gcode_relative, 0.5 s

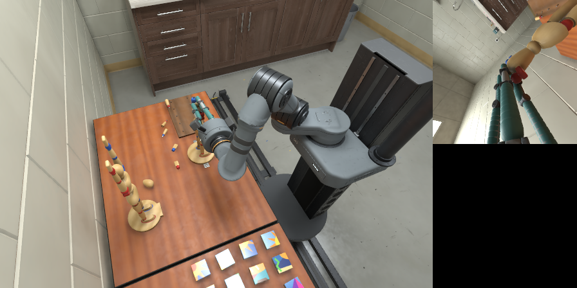R 488 -213 313, 1 -100 -5, 7 5 -100, 21. Base. Camera 668 411 920, -23 -56 -79, -93 37 0

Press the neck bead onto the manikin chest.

G91 G1 X0.3 Y0.1 Z4.7 A-0.4 B0.1 C-0.1 S18.6
